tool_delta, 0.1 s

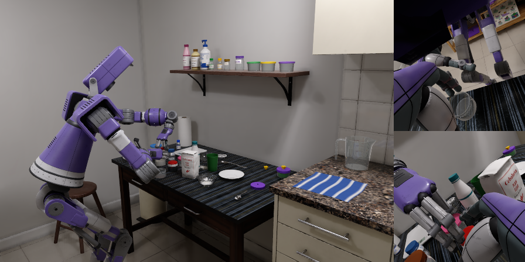R -254 579 1857, -1 39 92, 100 1 1, 96, tips 15 -11 123, 21 103 125, 4 104 125, -12 105 122. L -228 571 1905, 0 100 0, 48 0 88, 86, tips 15 3 125, 24 -97 125, 7 -97 125, -10 -40 66. Base. Camera 710, -1 23 97, 100 2 0

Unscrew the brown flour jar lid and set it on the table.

R500499500t500500500i500500500m500500500r500500500 L501499500500500500500t500500500i500500501m500500500r500500500 B547498558
